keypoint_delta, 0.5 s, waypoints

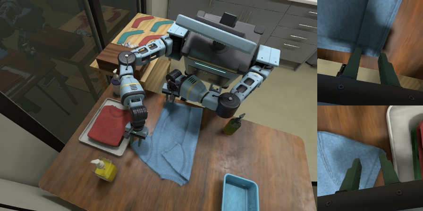R -94 835 325, -11 94 -32, -95 0 31, 34. L 107 831 623, -1 100 0, -95 -1 31, 32. Base. Camera 871, 3 82 57, 100 -4 0

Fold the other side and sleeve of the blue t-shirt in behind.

R498517496 L502523493
